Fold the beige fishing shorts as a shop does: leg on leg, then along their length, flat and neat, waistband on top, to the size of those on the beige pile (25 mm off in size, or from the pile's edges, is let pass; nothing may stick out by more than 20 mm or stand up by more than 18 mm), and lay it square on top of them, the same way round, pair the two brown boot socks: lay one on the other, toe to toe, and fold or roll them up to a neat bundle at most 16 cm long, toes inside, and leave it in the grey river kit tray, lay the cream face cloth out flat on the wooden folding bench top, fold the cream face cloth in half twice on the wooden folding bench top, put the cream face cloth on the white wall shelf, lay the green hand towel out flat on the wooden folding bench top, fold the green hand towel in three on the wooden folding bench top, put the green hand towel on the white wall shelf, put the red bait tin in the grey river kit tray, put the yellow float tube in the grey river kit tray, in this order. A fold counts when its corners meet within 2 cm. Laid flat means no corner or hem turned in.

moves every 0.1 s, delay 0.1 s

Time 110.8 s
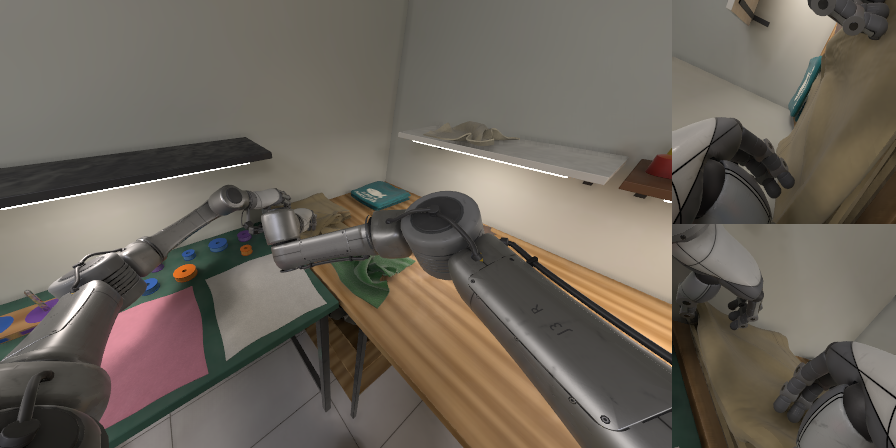C533 R473608401508593535518464592045t514520634i525581635m506581635r489581631e540546315 L445608441504580560420538454045t513480634i525419635m507419636r489418631e389582322 E515533

R500499497 L498498496
R498498495 L495498494
R498495493 L492498492
R499492491 L491497490
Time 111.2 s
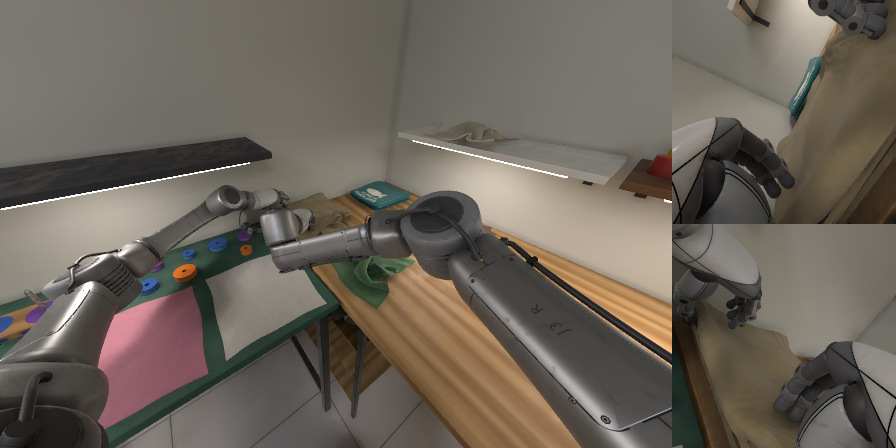C533 R472607400508593535518464592045t514520634i525581635m506581635r489581631e540546315 L443608439504580560420538454045t513480634i525419635m507419636r489418631e387582321 E515533

R501490491 L493495491
R503488491 L495493492500500499500
R506485492 L498489493501500498500
R509482493e509486500 L499485494501500498500
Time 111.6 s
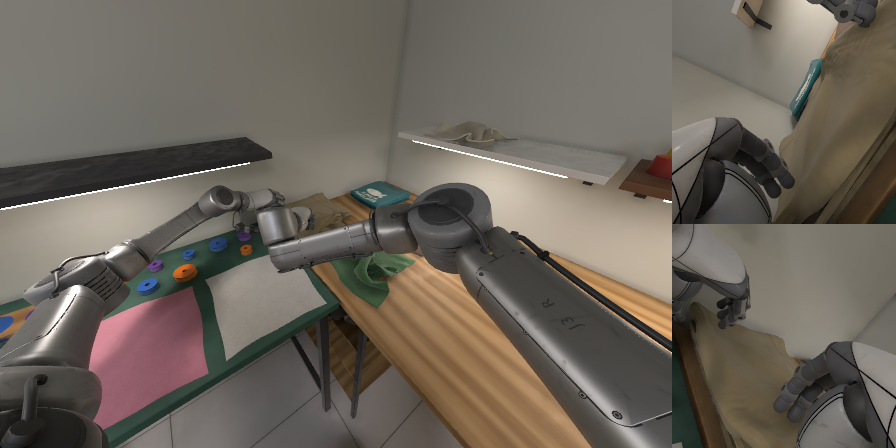C533 R473602396507593535518464591045t514520634i525581635m506581635r489581631e543542315 L440605436505580560420539454045t513480634i525419635m507419636r489418631e383581318 E515533

R511480492 L500483494501500497500
R513478491 L500483494502500497500
R515480491 L501487495502500498500
R517482491499499500500 L502490496501500498500
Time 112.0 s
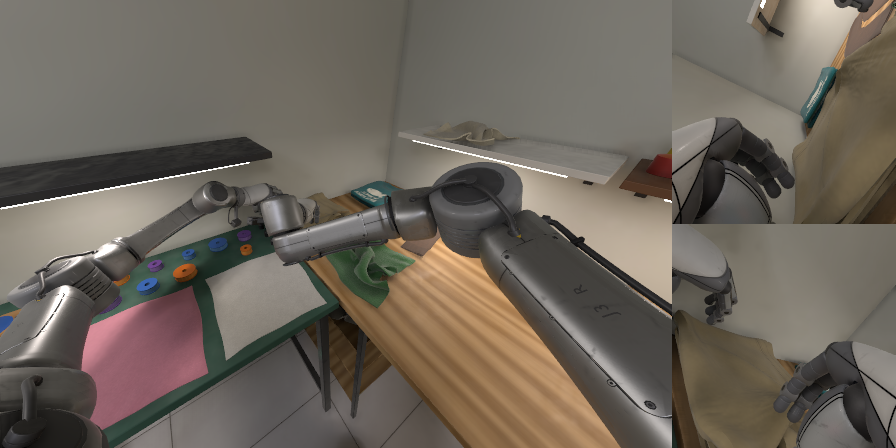C533 R477595394507593535518464591045t514520634i525581635m506581635r489581631e548536316 L440599434507578562422543455045t513480634i525419635m507419636r489418631e381579317 E515533

R520484491498499500500 L502494497500500498500
R523485490497499501500e525485498 L502495497500500498500
R527486490497498501500 L502495497
R531486490497498500500 L502495497500500499500
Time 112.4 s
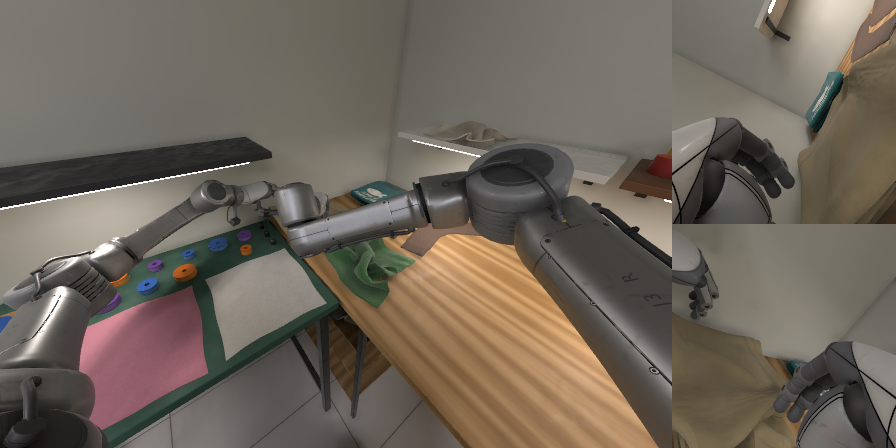C533 R486589390506594533517466593045t514520634i525581635m506581635r489581631e558530315 L440597433510578562423545455045t513480634i525419635m507419636r489418631e380579316 E515533

R535488490497498500500 L502496497500499499500
R538488491497498500500e537490493 L502497497500499499500
R541488490497498500500e539488490 L502497497500500498500
R544489490497498500500e542489487 L502497497
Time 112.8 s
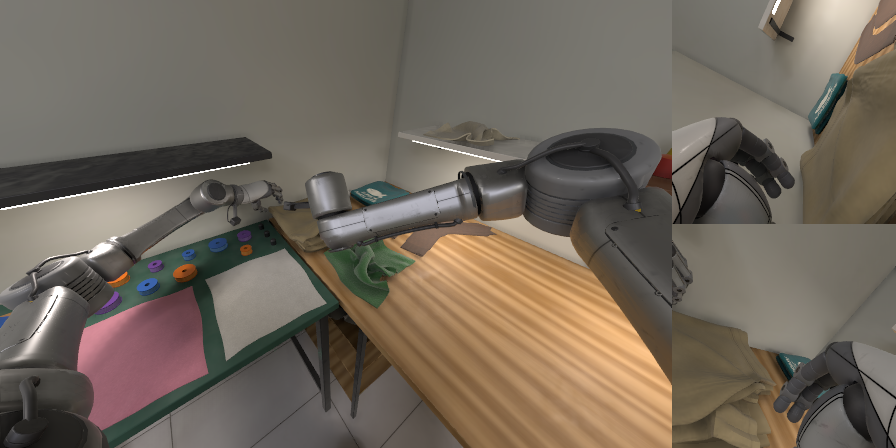C533 R501584386505595530514470594045t514520634i525581635m506581635r489581631e574525313 L441596433510578562424546454045t513480634i525419635m507419636r489418631e379578315 E515533

R547490489497498501500e543492485 L503498498501499499500
R548491490e543493483 L503498499501499499500
R541493491498499500500
R530496493498499500500 L501499498500500499500
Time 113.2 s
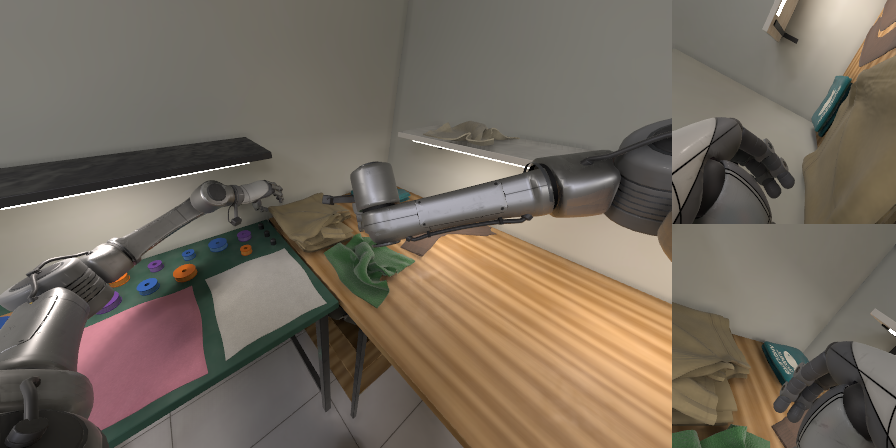C533 R520580382503596527512472595045t514520634i525581635m506581635r489581631e593520306 L441596433512577563425548454045t513480634i525419635m507419636r489418631e379579315 E515533

R516498496
hold
R501499499
hold
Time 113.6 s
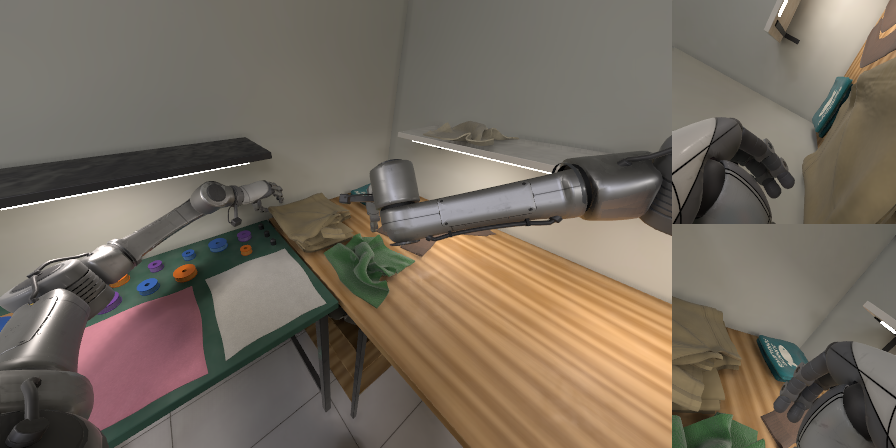C533 R525580381503597526511474596045t514520634i525581635m506581635r489581631e600520302 L441596433512577562426549454045t513480634i525419635m507419636r489418631e379579315 E515533

R501499499t500501500i500499500m500498500r500499500
R498501504498500500500t501505500i500495500m500495500r500495500
R494503511497499500500t501508500i500492500m500492500r500492500
R490505519495499500500t502510500i500490500m500490500r500490500
R488507524494499501500t501505500i500495500m500495500r500496500
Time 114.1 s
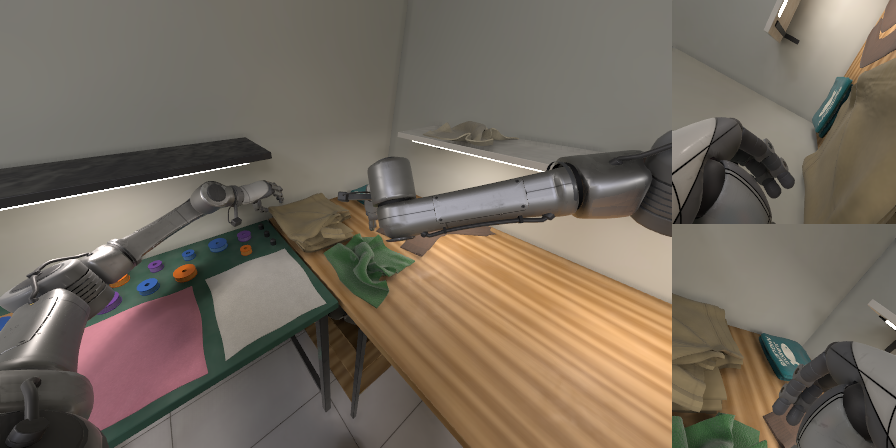C533 R524580383503597523510476597036t514524634i525576635m506576635r489577631e598520304 L441596433512577563426549454045t513480634i525419635m507419636r489418631e379579315 E515533

R487508527494499501500t500503500i500495500m500496500r500496500e473507513
R487508527494499501500t500503500
R487507527494499501500t500503499i500497499m500498499
R487508527494499501500t501516495i499491497m500494498
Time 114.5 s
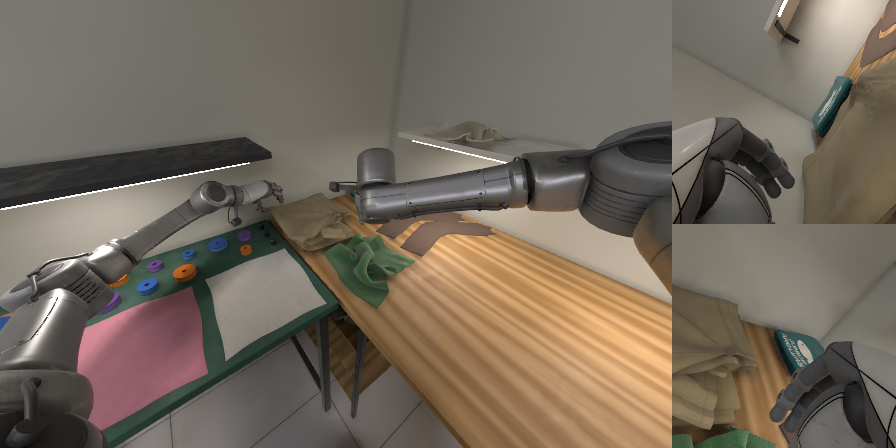C533 R519584394502599513509487599023t515530634i525569635m506570635r489570631e588523309 L441596433512577563426549454045t513480634i525419635m507419636r489418631e379579315 E515533

R487508527494499501500t500501500i500501500m500499500
R487508526494500501500t500505499i500498500m500499500
R490506521496500500500t498492503i501505502m500503501
R493504515498499500500t499495502
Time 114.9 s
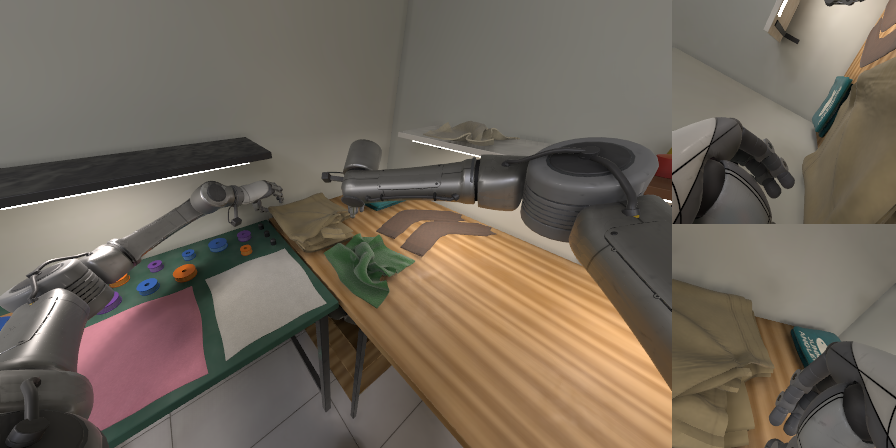C533 R513588406500600502508498600014t516537633i524566635m506567635r489570631e573528314 L442596432512577563426549454045t513480634i525419635m507419636r489418631e379579315 E515533

R497501507
R500499501500500500500
hold
hold
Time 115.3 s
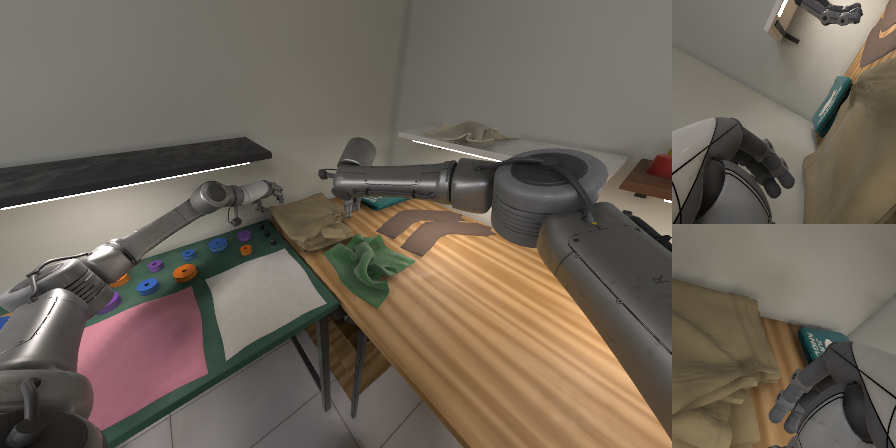C533 R511590410500600500508500600020t516532635i525569636m506569635r489570631e567531315 L442596432512577563426549454045t513480634i525419635m507419636r489418631e379579315 E515533

R496504499t501503500i500498500m500499500r500499500
R492510499500499500500t501506500i500494500m500495500r500496500
R487516498500498500500t501506500
R485520497501498500500t501506500i500494500m500495500r500496500e486514503
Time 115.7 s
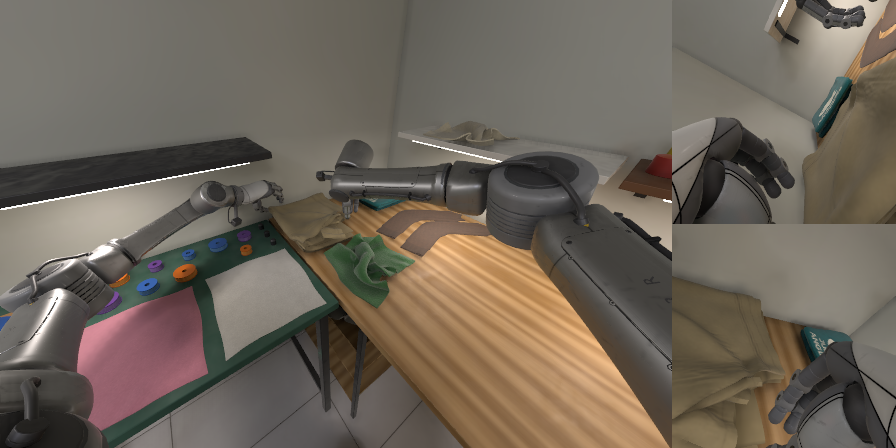C533 R509592410500600499507501600016t516535635i525566636m506567635r489568631e565533315 L442596432512577563426549454045t513480634i525419635m507419636r489418631e379579315 E515533

R486521497501498500500t500502500i500498500m500498500r500496500e486512502
R489518498500498500500t501511497i499493498m500497499r500495500e488514501
R492516499500498501500t500501500i500499500m500499500r500500501e490516502
R495515499t500504499i500497499m500499500r500498500e491513502
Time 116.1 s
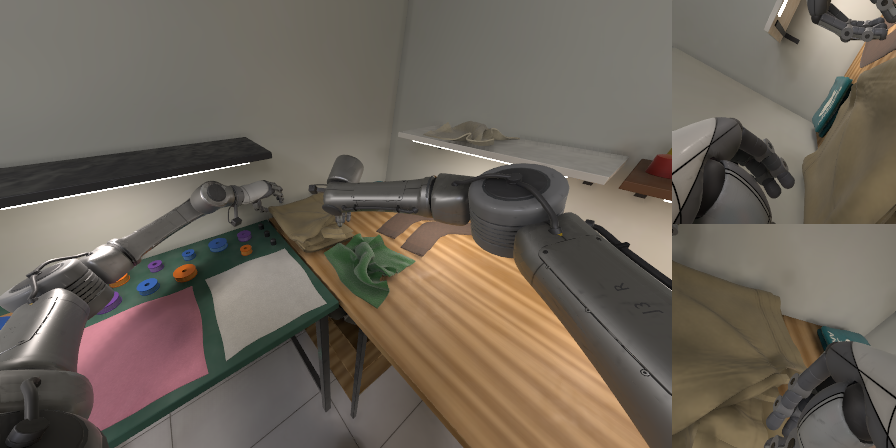C533 R503601410501600500504500600004t517541634i525560635m506562635r489563631e561537316 L442596432512577563426549454045t513480634i525419635m507419636r489418631e379579315 E515533

R498514499t501511496i499494498m500497499e493512501
R498512499t500497500i500501500m500498500
R499511499
R500509499t499494502
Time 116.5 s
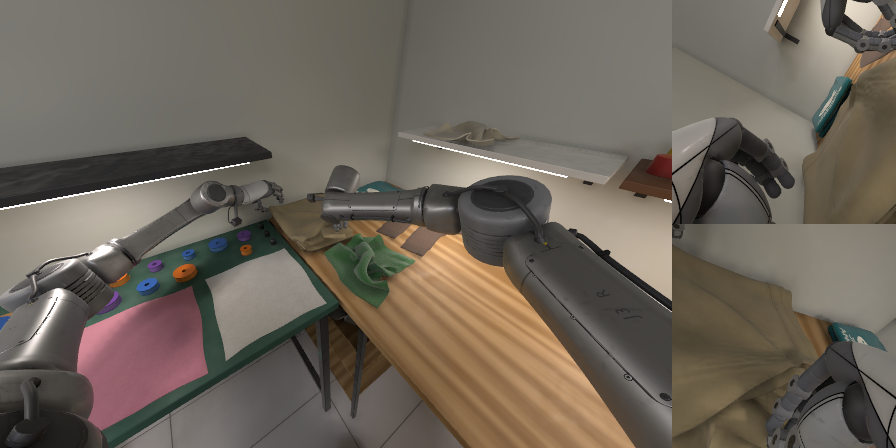C533 R501607410500600500503500600000t518546633i525558635m506560634r489561631e559541317 L442596432512577562426549454045t513480634i525419635m507419636r489418631e379579315 E515533

R500507499
R500505499
hold
hold
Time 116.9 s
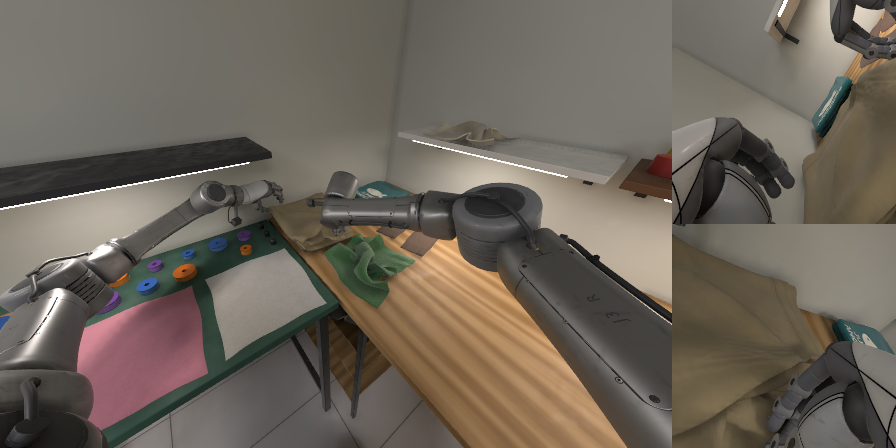C533 R501610411500600500503500600003t517540635i525560635m506559635r489561631e558544317 L442596432512577563426549454045t513480634i525419635m507419636r489418631e379579315 E515533

Rm500501501
Ri500501501
Rt500501500m501501501
R501502498
R501504498m501502500
R501505498
R501506499t500500499i500502500
Rm500501501
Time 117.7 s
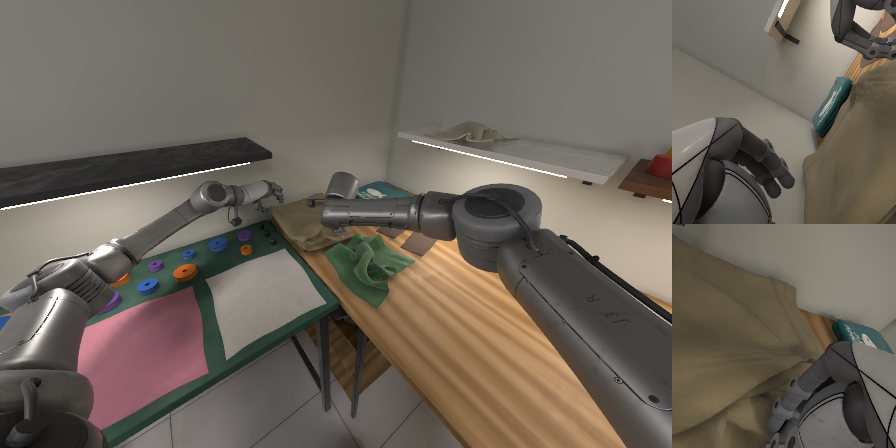C533 R501610411500600500503500600003t517541635i525560636m507560635r489561631e559544317 L442596433512577563426549454045t513480634i525419635m507419636r489418631e379579315 E515533

hold
Ri501502501
Rt500504499i500499500m499500500r500497500
Rt501511497i499495498m499498499r500495500
R500503498t502517494i499492497m499496498r500495500
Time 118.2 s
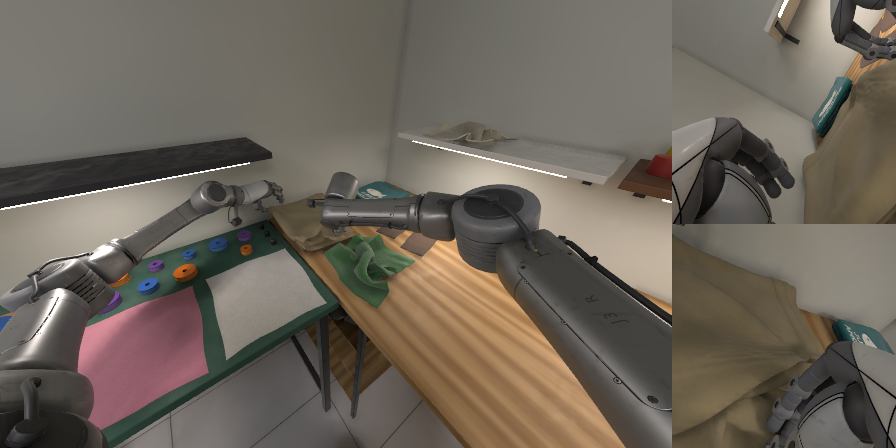C533 R501610411500600500503500600003t517541634i525559635m506559635r489559631e558544317 L442596433512577563426549454045t513480634i525419635m507419636r489418631e379579315 E515533

R501501498t501515495i499493497
Rt500509497 L501498499
Rt500507497i499495498
Rt500505498i499496499m500500501
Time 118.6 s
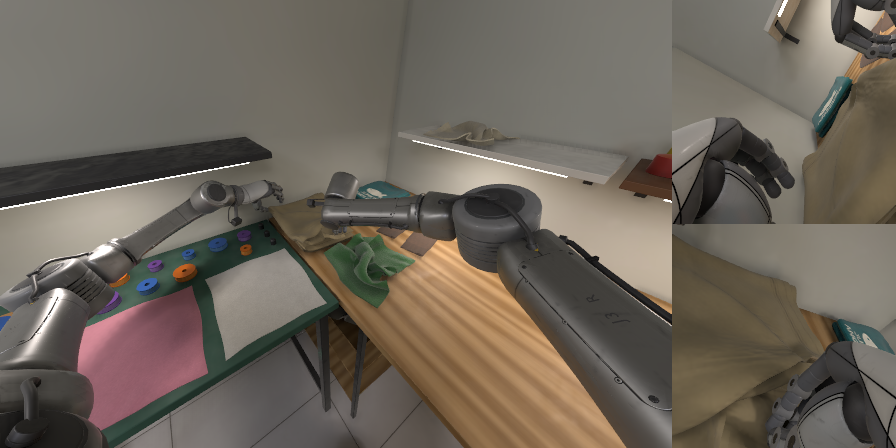C533 R501610411500600500503500600000t518548632i525557634m506556633r489555631e559544317 L442596433512577563426549454045t513480634i525419635m507419636r489418631e379579315 E515533

Rt500503499i499497499r500499500
Rt499502500m501501501
R501501499t499500500i500498500
R503501500t499499500i500499500m500502501
R504501501
R506501503t499499501i500501500m500502501
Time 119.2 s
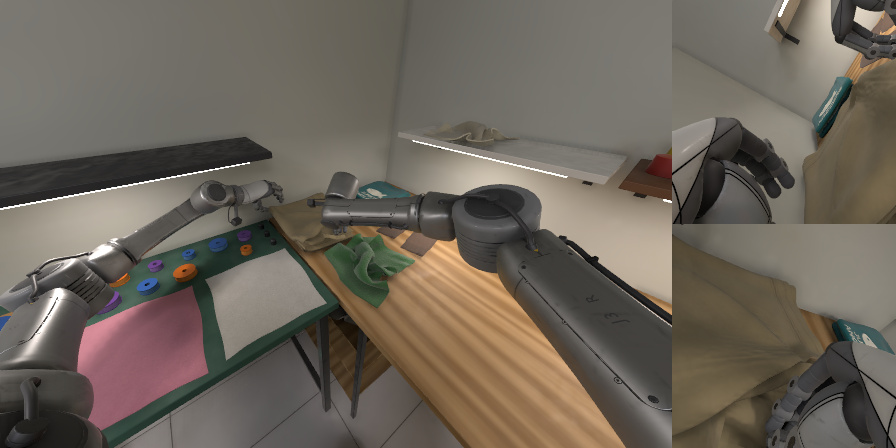C533 R501610411500600500503500600000t518545633i525556634m506557634r489554631e559544317 L442596433512577563426549454045t513480634i525419635m507419636r489418631e379579315 E515533

R506501504t499499501
R507501504t499499501
R507501503i500501501r500499500
R507501503t500499500
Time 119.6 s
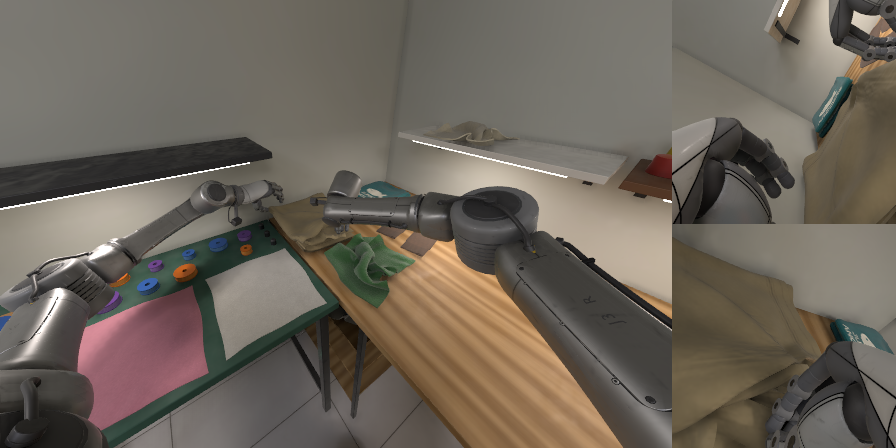C533 R503610413500600500503500600000t517544634i525557634m506557634r489554631e558545317 L442596433512577563426549454045t513480634i525419635m507419636r489418631e379579315 E515533

R506502503
R505502501
R504502500
hold
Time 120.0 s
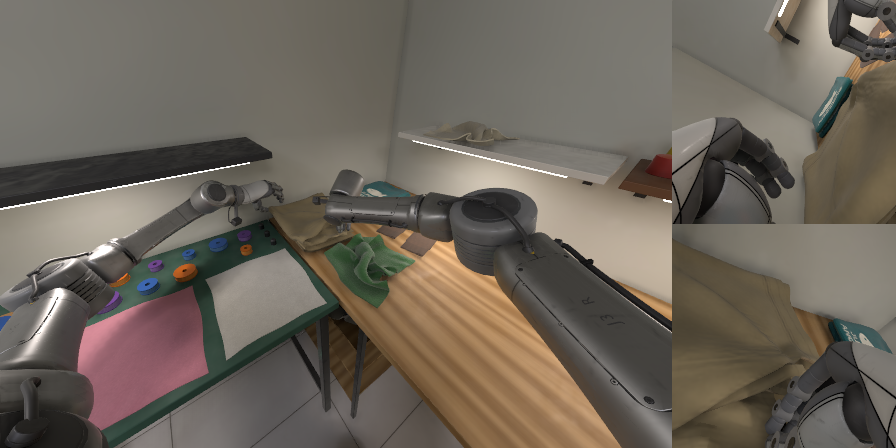C533 R504610414500600500503500600000t517543634i524556635m506558635r489553631e558546317 L442596433512577563426549454045t513480634i525419635m507419636r489418631e379579315 E515533

hold
R504502500
R505502501
R506502502
R507502503
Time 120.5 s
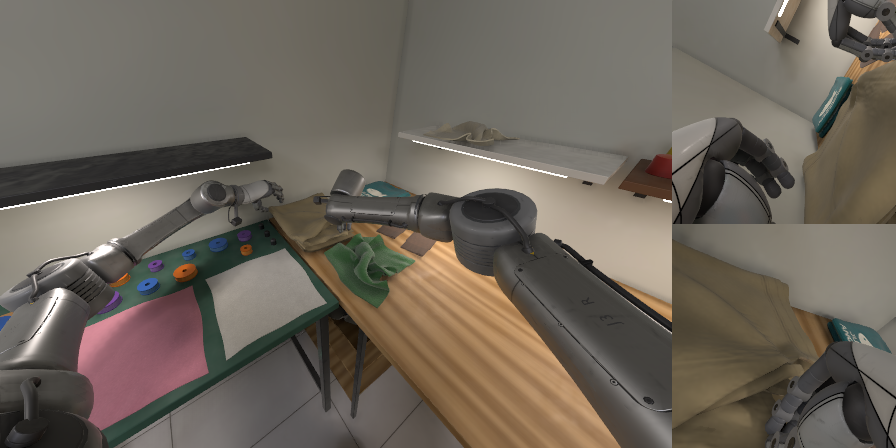C533 R505610415500600500503500600000t517543634i524556635m506558635r489553631e558546317 L442596433512577563426549454045t513480634i525419635m507419636r489418631e379579315 E515533

R507502504
R507502504
R507502503
R507502503
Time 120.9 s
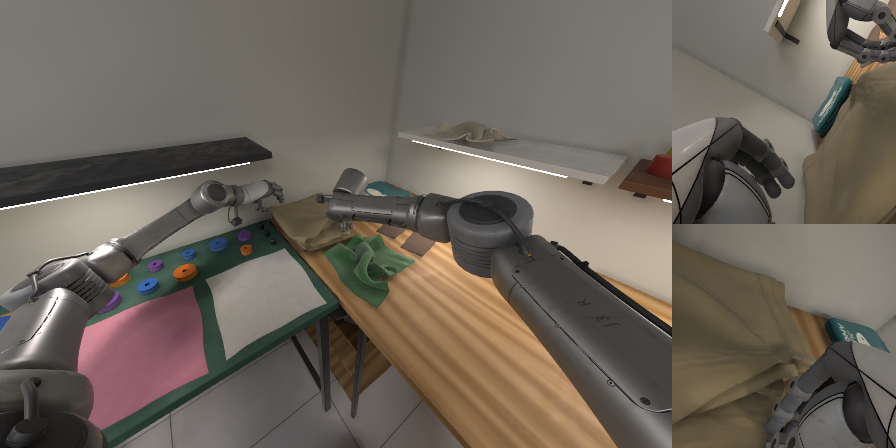C533 R507610417499600500503500600000t517542634i524556635m506558635r489553631e557547317 L442596433512577563426549454045t513480634i525419635m507419636r489418631e379579315 E515533

R506502503
R505502502
hold
R503502499
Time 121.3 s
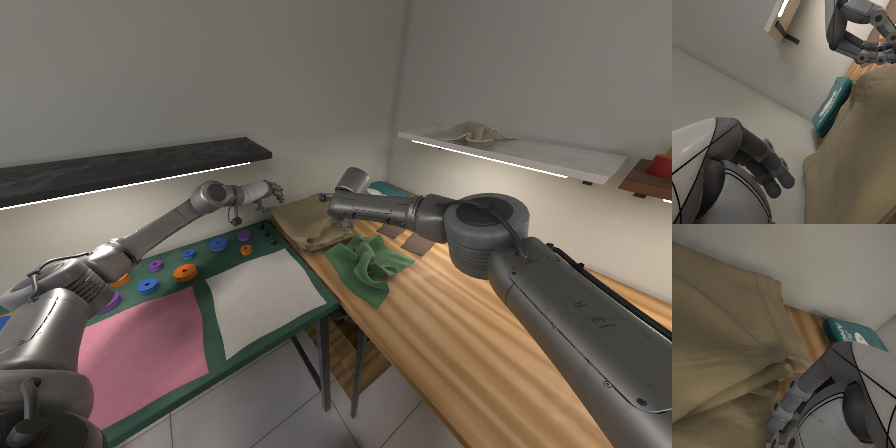C533 R509610418500600499503501600000t517542634i525557635m506558635r489553631e556548317 L442596433512577563426549454045t513480634i525419635m507419636r489418631e379579315 E515533

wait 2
R503501499
R503499499t499497500i500504500m500503500r500504501
R503497499t499492501i500509501m500509501r500512501
R502493498t498489500i500513500m500512500r500518501
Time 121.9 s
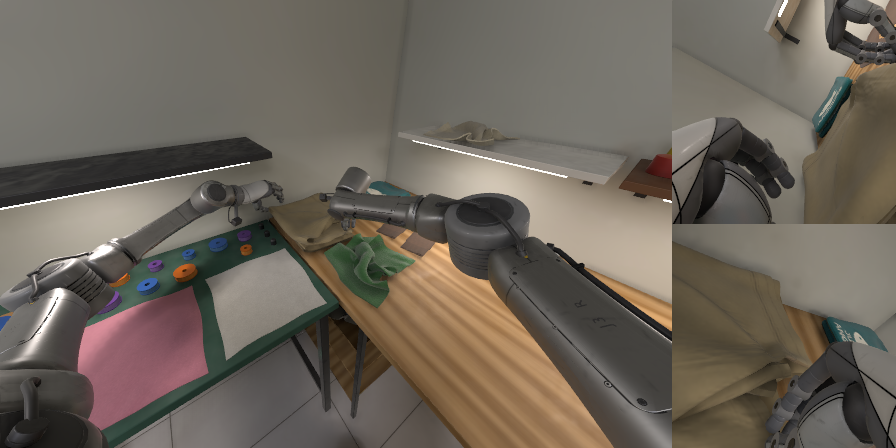C533 R509610418500600499503501600002t517541634i525559635m506560635r489556632e557548317 L442596433512577562426549454045t513480634i525419635m507419636r489418631e379579315 E515533

R501489497t498489500r500513500
R500487498501502500500t499494500m500505500r500507499
R501486499500505500500
R501484501500507500500e483495499
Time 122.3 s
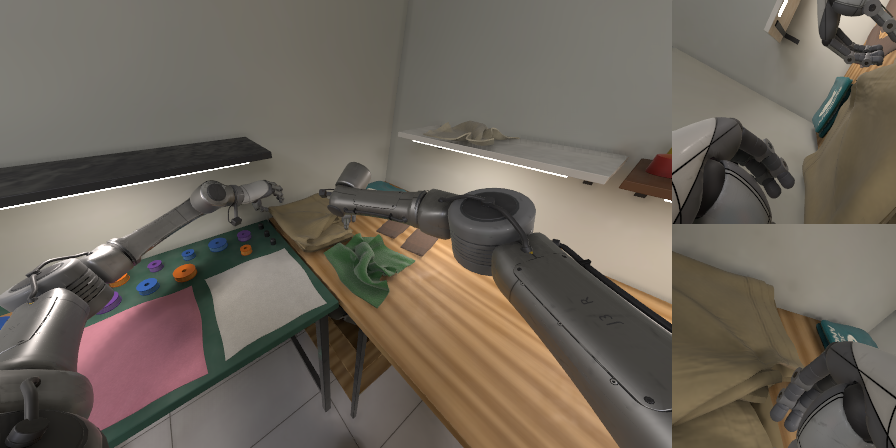C533 R509606419500600500505500600025t515530634i525571635m506571635r489571631e557546317 L442596432512577563426549454045t513480634i525419635m507419636r489418631e379579315 E515533

R501481503500508500500e478495498
R501478503500508499500e473497498
R501481502500507499500e474499497
R502485502501505500500
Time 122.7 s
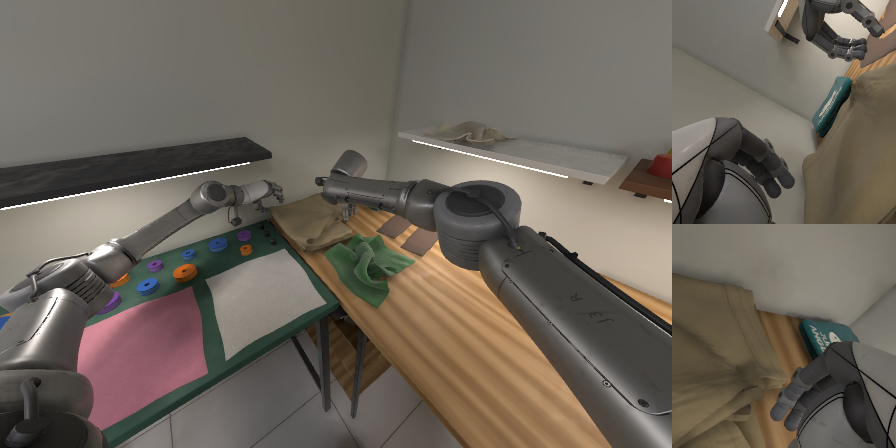C533 R509598421500600500516500599026t515530634i525571635m506571635r489572631e551543316 L442596432512577562426549454045t513480634i525419635m507419636r489418631e379579315 E515533

R502492500
R502496498500501500500
hold
hold
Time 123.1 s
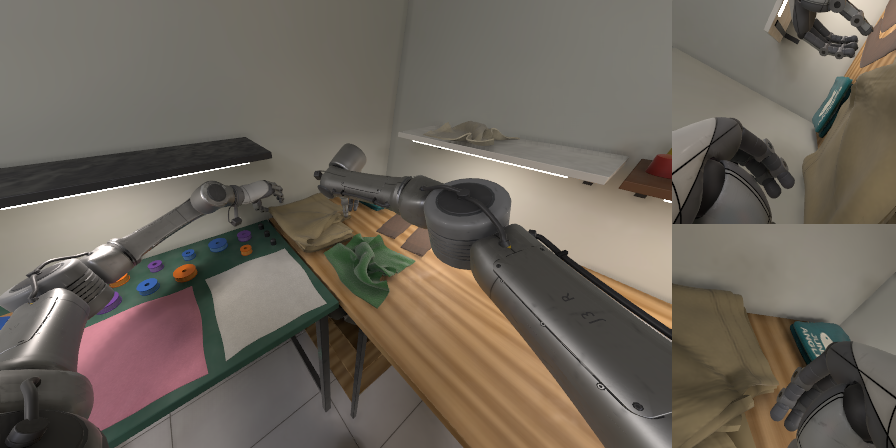C533 R509596421500600500520500598026t515530634i525571635m506571635r489572631e547542316 L442596432512577562426549454045t513480634i525419635m507419636r489418631e379579315 E515533

hold
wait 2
R501499496
hold
R502499496
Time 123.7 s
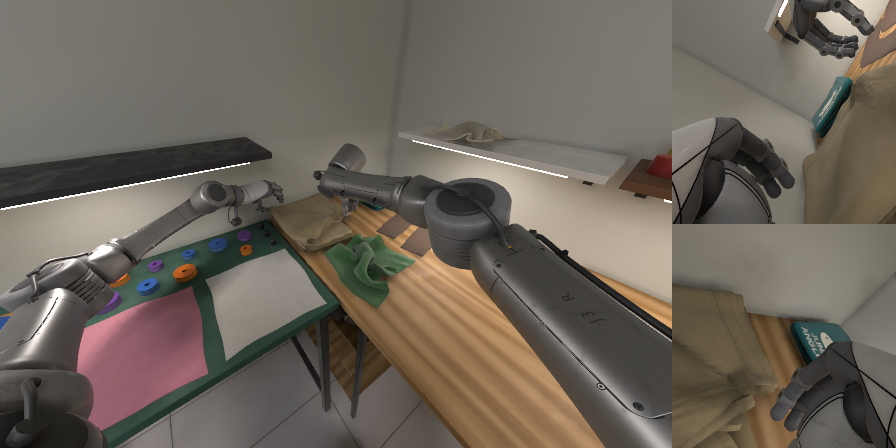C533 R509596421500600500520500598026t515530634i525571635m506571635r489572631e547542316 L442596432512577563426549454045t513480634i525419635m507419636r489418631e379579315 E515533

hold
hold
R502499498502498500500t501504500i500497500m500497500r500497500
R503500499505495500500t501506499i500498500m500499500
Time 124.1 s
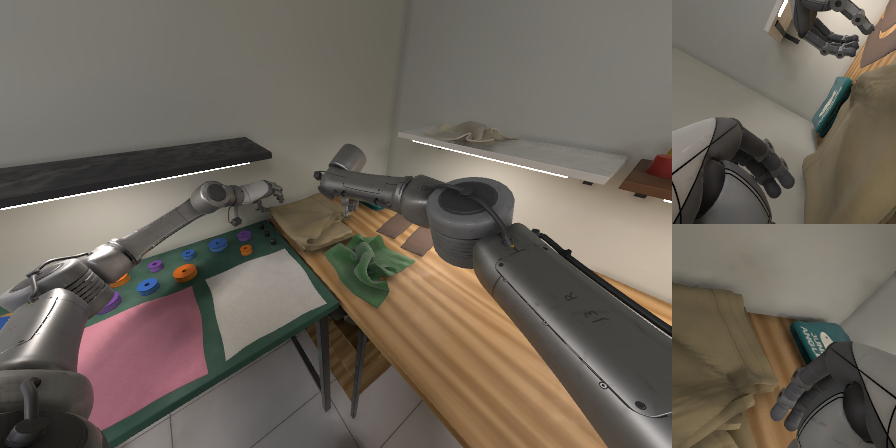C533 R509596421500600500520500598025t515530634i525571635m506571635r489571631e548541316 L442596432512577562426549454045t513480634i525419635m507419636r489418631e379579315 E515533

R505501499507492501500t502520494i499491497m500495498
R506502499509490501500t500501500i500499500m500498500
R505503499509489502500t500507498i500496499m500497499
R504504499509489502500t498491503i501505502m500501501
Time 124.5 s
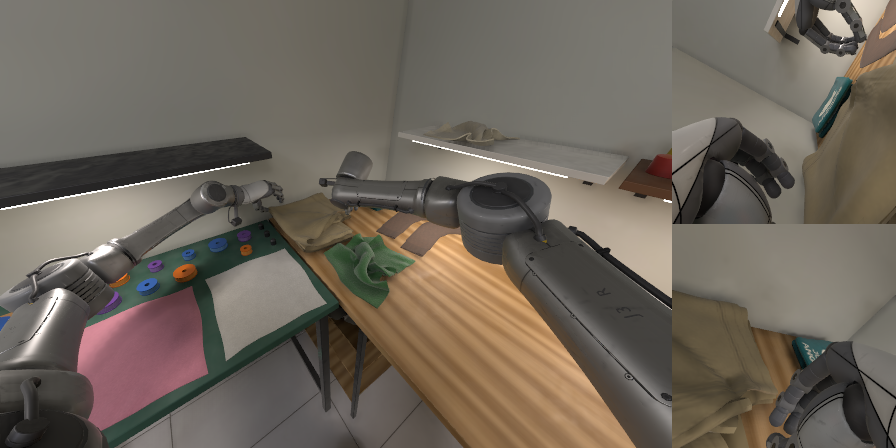C533 R511597422499599511508489599010t517540632i524566634m506567635r489569631e559540317 L442596432512577562426549454045t513480634i525419635m507419636r489418631e379579315 E515533

R505503500509489502500i500502501
R506503500510489501500i500502501m500501501
R506503500510489501500
R505504500509489502500e520512497
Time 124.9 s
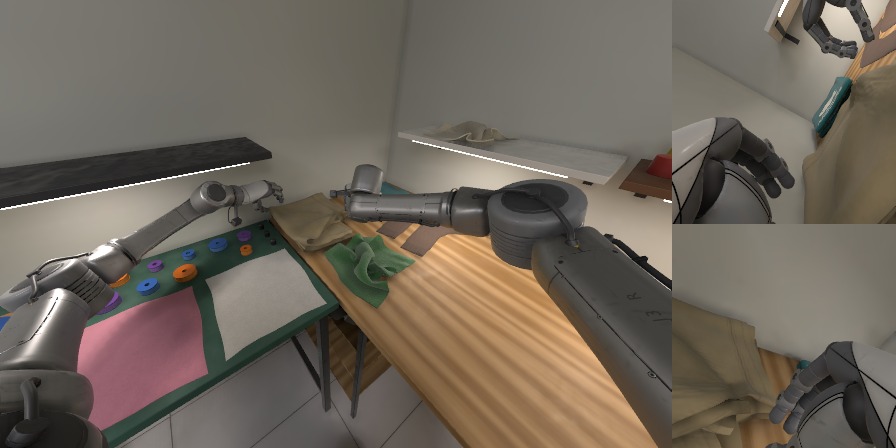C533 R512598423495597524492475597018t516534634i525568635m506568635r489569631e571542316 L442596432512577562426549454045t513480634i525419635m507419636r489418631e379579315 E515533

R505503501509489502500
R505503501510489502500
R506503501510489502500
R506504500509489502500
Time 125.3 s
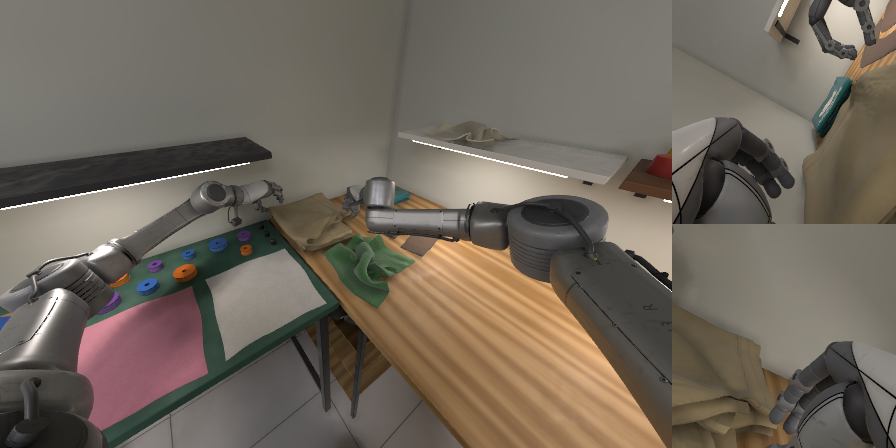C533 R514600425489593536477462590018t516534634i524568635m506568635r489569631e580547315 L442596432512577562426549454045t513480634i525419635m507419636r489418631e379579315 E515533

R505503500507491501500
R503502500506494501500
R502501500503497501500
hold
